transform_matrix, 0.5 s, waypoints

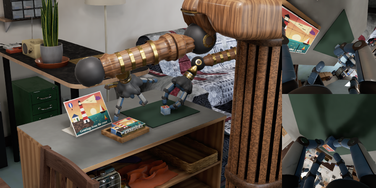R 625 40 59, 0 66 -75, -100 0 -1, 49, tips 0 -35 179, 32 0 178, 0 35 178, -32 0 178. L 540 281 149, 34 -51 -79, 94 26 24, 46, tips 0 32 163, 146 0 157, 0 -33 163, -139 0 163. Base. Camera -1192 1175 857, 84 -44 -33, -47 -88 0
right matrix: 0.004 -1.000 0.003 0.625 -0.749 -0.001 0.663 0.040 -0.662 -0.005 -0.749 0.059; gripper: 0.049; thumb: 0.000 -0.035 0.179; index: 0.032 0.000 0.178; middle: 0.000 0.035 0.178; ring: -0.032 0.000 0.178
left matrix: -0.082 0.936 0.342 0.540 0.822 0.257 -0.508 0.281 -0.564 0.239 -0.790 0.149; gripper: 0.046; thumb: 0.000 0.032 0.163; index: 0.146 0.000 0.157; middle: 0.000 -0.033 0.163; ring: -0.139 0.000 0.163
base: 0.000 0.000 0.000

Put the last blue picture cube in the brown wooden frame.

right matrix: -0.171 -0.955 0.243 0.659 -0.805 0.278 0.524 -0.041 -0.568 -0.106 -0.816 0.135; gripper: 0.050; thumb: 0.000 -0.034 0.179; index: 0.034 0.000 0.178; ring: -0.035 0.000 0.178
left matrix: -0.047 0.954 0.297 0.580 0.912 0.162 -0.376 0.176 -0.406 0.254 -0.878 0.134; middle: 0.000 -0.034 0.163; ring: -0.142 0.000 0.161
